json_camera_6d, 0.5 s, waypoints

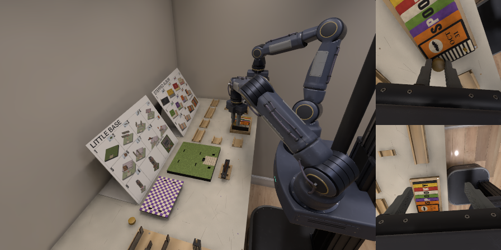R 395 -198 1189, 7 84 53, 94 12 -31, 98. L 265 -16 1133, 7 84 53, 58 40 -71, 24. Camera 667, -7 -84 -53
{"right": {"position": [0.395, -0.198, 1.189], "rotation": [0.324, -0.522, 0.789, 0.944, 0.119, -0.309], "gripper": 0.098}, "left": {"position": [0.265, -0.016, 1.133], "rotation": [0.812, -0.360, 0.460, 0.580, 0.402, -0.709], "gripper": 0.024}}

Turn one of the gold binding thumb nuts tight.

{"right": {"position": [0.395, -0.198, 1.189], "rotation": [0.324, -0.522, 0.789, 0.944, 0.119, -0.309], "gripper": 0.099}, "left": {"position": [0.265, -0.015, 1.133], "rotation": [0.925, -0.256, 0.281, 0.373, 0.473, -0.798], "gripper": 0.015}}
